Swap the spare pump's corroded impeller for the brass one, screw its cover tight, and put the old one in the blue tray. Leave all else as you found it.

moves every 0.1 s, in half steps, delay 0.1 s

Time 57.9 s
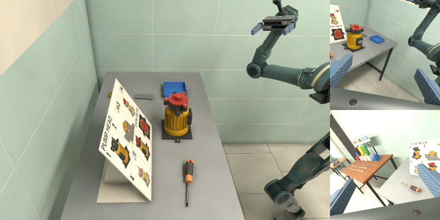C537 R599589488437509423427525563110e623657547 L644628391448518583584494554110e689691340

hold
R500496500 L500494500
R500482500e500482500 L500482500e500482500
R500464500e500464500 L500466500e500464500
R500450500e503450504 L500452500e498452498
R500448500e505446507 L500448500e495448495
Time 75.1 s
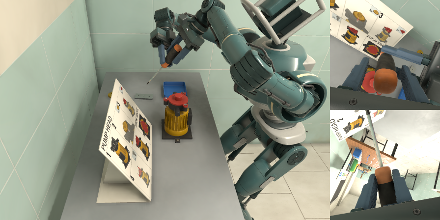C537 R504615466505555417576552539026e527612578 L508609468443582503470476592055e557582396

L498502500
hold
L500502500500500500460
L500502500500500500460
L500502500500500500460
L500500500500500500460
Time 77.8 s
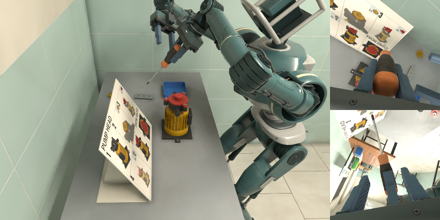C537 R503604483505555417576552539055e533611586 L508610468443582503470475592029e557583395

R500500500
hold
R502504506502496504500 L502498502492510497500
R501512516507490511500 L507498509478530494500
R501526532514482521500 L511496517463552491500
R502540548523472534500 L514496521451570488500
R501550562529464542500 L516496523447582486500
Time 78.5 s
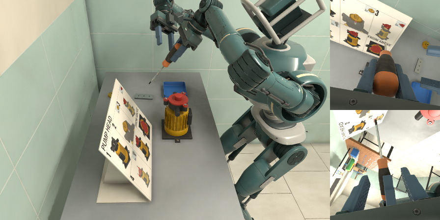C537 R503607486506560420569555547055e533611586 L509610470447585502489491599029e556582398

R501554568531460545500 L516496523447586484500
R501556568533458545500 L514498525449588484500
R499554568534458547500 L514498525453590484500e497488536
R497552570534460547500 L514498525457592485500e506482531
R497552570532460547500 L514498525459594485500e508480531
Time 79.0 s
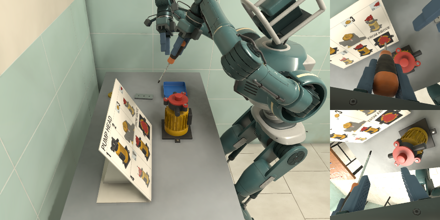C537 R503622506500584446517553583055e538613592 L513609477462592497569531565029e554579410

R497552570532458547500 L514500525463596485500e506484531
R495552570533458545500 L514500525467596485500e500492528
R495550568535460545500 L512502525469598486500e500492528
R495548566532460547500 L512504525471598484500e498496528
R493540558529464540500 L512504527475600484500e502494528
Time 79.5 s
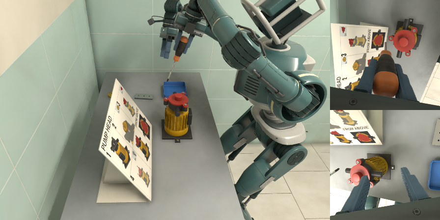C537 R502635523481593468471526592055e546616599 L517609483472596496595528486029e554577416

R494530546524472532500 L512504527479600484500e496504526
R498520528515482519500 L512504525483600485500e492506525
R499510514507492509500 L512506527485602483500e494506526
R500504504502498502500 L512506527489602483500e496504526
R500500500 L512508527491602483500e494508526
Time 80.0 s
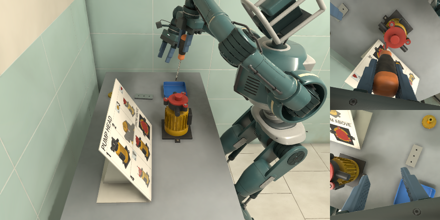C537 R501642533464591478447499585055e555619606 L520610490485599499547506412029e553577423

L516510525495602488500e490512519
L520514524496602494500e497506510
L519520516498602498500e494510500
L510528507500602500500e485524491
L502530502500592500500e479532488
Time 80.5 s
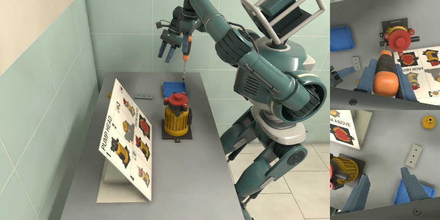C537 R501642533464591478447500585055e555619606 L525614496496600503449500414029e551581427

L500526500500576500500e481530492
L502518500500552500500e488520495
L500508500500524500500
hold
hold
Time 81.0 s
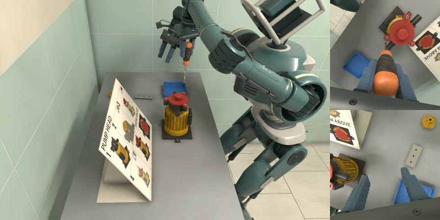C537 R501642533464591478447500585055e555619606 L525619496498600505415501448029e548586426

hold
L500512494
L503524490
L501530490500500500500
L500528496
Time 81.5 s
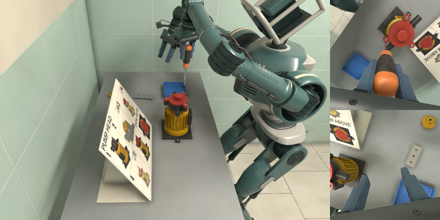C537 R501642533464591478447500585055e555619606 L525623495498600505415500448029e547588423

L500524500
L500518500
L500514500
L500510500
hold
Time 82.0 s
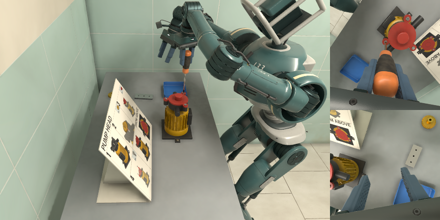C537 R501642533464591478447500585055e555619606 L525628495498600505415500448029e546590422

hold
L500508500500470500500
L498510500500438500500
L498510500500410500500
L498512500500390498500e514472503
L498512500500380498500e517468507
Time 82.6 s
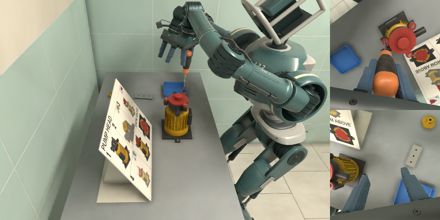C537 R501642533464591478447500585055e555619606 L525628495496600503441500419029e547587422

L498512500500378498500e517470509
L500512500500378500500
L500512500500378500500
L500512500500378498500
L498512500500378498500e521474518
